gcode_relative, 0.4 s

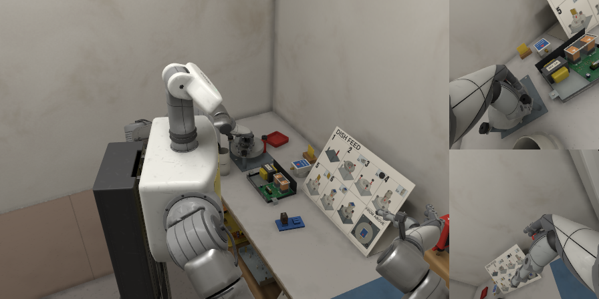R 578 -105 436, -7 97 -24, 99 4 -12, 104, tips 9 -10 133, 25 112 135, 7 113 135, -11 113 131. L 236 694 90, -2 0 -100, -93 -37 1, 10, tips 16 -33 134, 17 -70 135, 7 -49 68, -11 -46 60. Base. Camera 145 -897 1165, 0 83 -55, 100 -3 -4

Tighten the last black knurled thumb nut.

T1 G91 G1 X0.5 Y0.1 Z-0.2
T2 G91 G1 X-0.3 Y0.9 Z-0.2 A0.1 B0.2 C-43.0 S0.0
